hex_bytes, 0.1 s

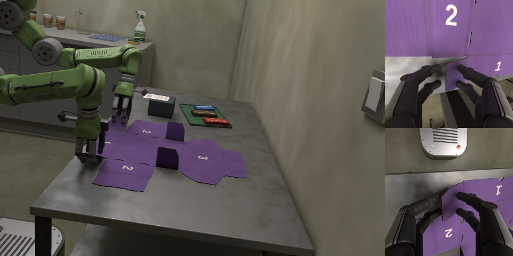R -238 464 943, 1 96 29, 5 -29 95, 30, tips 18 -24 147, 18 23 146, -18 23 146, -18 -23 146. L -219 464 1282, -2 96 -29, -5 -29 -95, 30, tips 18 23 147, 18 -23 147, -18 -23 147, -18 22 147. Base. Camera 496, 5 34 94, 99 -15 0

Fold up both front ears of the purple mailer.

80288E7BD800800800C348008008008008008008008008008008008007FD8967BC800800800C40800800800800800800800800800800800800800800800
